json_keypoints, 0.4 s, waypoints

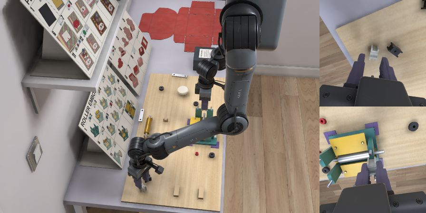R 141 -60 139, 0 0 -100, 0 -100 0, 16. L 365 333 70, 0 0 -100, -52 -85 0, 32. Base. Camera 108 1310 1498, 12 -70 -71, -99 -14 -3
{"right": {"points": [141.1, -60.3, 258.5, 141.2, -41.7, 138.6, 141.3, -77.9, 138.4]}, "left": {"points": [365.5, 333.5, 190.2, 351.3, 311.1, 70.3, 378.7, 355.9, 70.2]}, "base": [0.0, 0.0, 0.000]}

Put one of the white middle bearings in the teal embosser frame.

{"right": {"points": [141.0, -60.6, 253.5, 141.2, -49.9, 133.5, 141.2, -70.3, 133.4]}, "left": {"points": [365.5, 333.4, 190.2, 351.3, 311.1, 70.3, 378.7, 355.8, 70.2]}, "base": [-0.1, 0.1, 0.000]}
